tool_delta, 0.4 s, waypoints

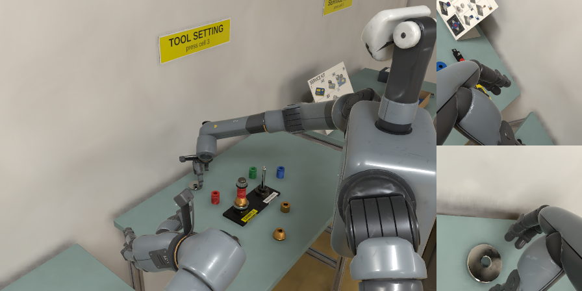R -68 908 1321, 1 100 0, -16 0 99, 66, tips 17 5 123, 27 88 124, 6 88 125, -13 40 66. L -108 498 566, -3 30 95, 89 -42 16, 96, tips 17 13 122, 29 -106 123, 6 -107 125, -18 -107 121. Base. Camera 1807, 0 50 87, 100 -1 0

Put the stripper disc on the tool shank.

R517501516500500500501t500500500i500500500m500500500r500500500 L500500500 B500500500
